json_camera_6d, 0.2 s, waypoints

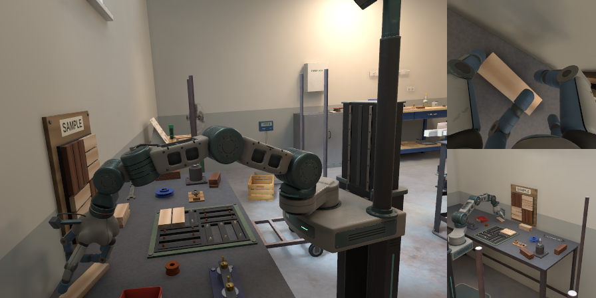R -359 302 753, -35 91 23, 13 -20 97, 155, tips 0 -87 158, 41 0 158, 0 87 158, 13 0 136. Base. Camera 467, -6 -98 -19
{"arm": {"position": [-0.359, 0.302, 0.753], "rotation": [-0.929, -0.367, 0.055, 0.135, -0.196, 0.971], "gripper": 0.155, "thumb": [0.000, -0.087, 0.158], "index": [0.041, 0.000, 0.158], "middle": [0.000, 0.087, 0.158], "ring": [0.013, 0.000, 0.136]}, "base": [0.000, 0.000, 0.000]}

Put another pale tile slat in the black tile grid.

{"arm": {"position": [-0.357, 0.330, 0.749], "rotation": [-0.923, -0.376, 0.078, 0.161, -0.194, 0.968], "gripper": 0.155, "thumb": [0.000, -0.087, 0.158], "index": [0.041, 0.000, 0.158], "middle": [0.000, 0.087, 0.157], "ring": [0.013, 0.000, 0.136]}, "base": [0.000, 0.000, 0.000]}
